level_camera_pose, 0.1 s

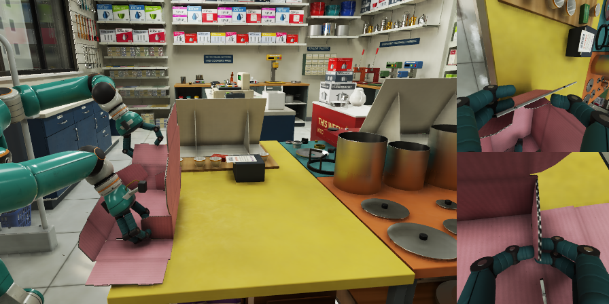R -205 419 664, 52 85 0, -3 2 -100, 0, tips 0 -6 128, 12 11 129, -12 9 129. L -262 285 966, 56 83 5, 82 -56 4, 50, tips 0 33 129, 12 -32 131, -12 -35 131. Base. Camera 1254, 0 29 96, 100 0 0
R449605416552585500497502400000t500500500i500500500m500500500 L434571492556583505582444504050t500500500i500500500m500500500 B500500500

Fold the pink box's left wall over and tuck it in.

R448610416557582500497502400000t500512492i500489494m500489493 L435572491556583505583444505047t500499501m500506498
